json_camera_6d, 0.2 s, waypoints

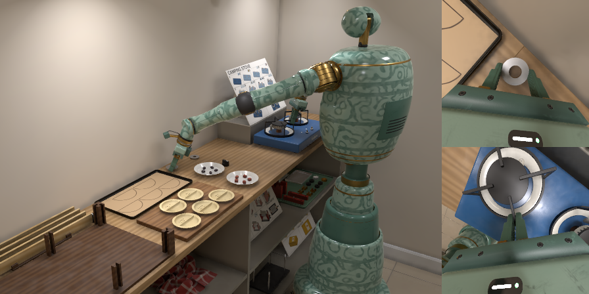R 365 -133 2330, -25 92 31, -21 -36 91, 5. L -217 85 2043, -42 83 36, 6 -37 93, 53. Base. Camera 1706, 0 -93 -37
{"right": {"position": [0.365, -0.133, 2.330], "rotation": [-0.944, -0.166, -0.284, -0.210, -0.361, 0.909], "gripper": 0.005}, "left": {"position": [-0.217, 0.085, 2.043], "rotation": [-0.905, -0.411, -0.109, 0.055, -0.368, 0.928], "gripper": 0.053}, "base": [0.000, 0.000, 0.000]}

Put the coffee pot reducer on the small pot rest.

{"right": {"position": [0.365, -0.133, 2.330], "rotation": [-0.944, -0.167, -0.284, -0.210, -0.361, 0.909], "gripper": 0.020}, "left": {"position": [-0.217, 0.085, 2.042], "rotation": [-0.905, -0.411, -0.109, 0.055, -0.368, 0.928], "gripper": 0.043}, "base": [0.000, 0.000, 0.000]}
